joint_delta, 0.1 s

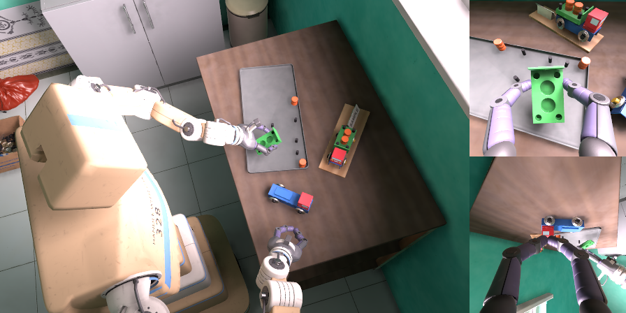R joints 70 52 -96 120 -27 -32 -1, 425 -150 112, 51 48 -71, -69 73 0, 0, tips 0 -8 145, 0 6 146. L joints 25 26 -57 106 17 -68 134, 498 168 73, 75 -4 -66, -4 -100 2, 45, tips 0 30 145, 0 -31 146. Torso joints 538. Base. Camera 222 -399 1257, 11 42 -90, 93 -37 -6

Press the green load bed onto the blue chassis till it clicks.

Rt500503499i500497499 L456454639497277523500485t500467486i500546478 B500500500
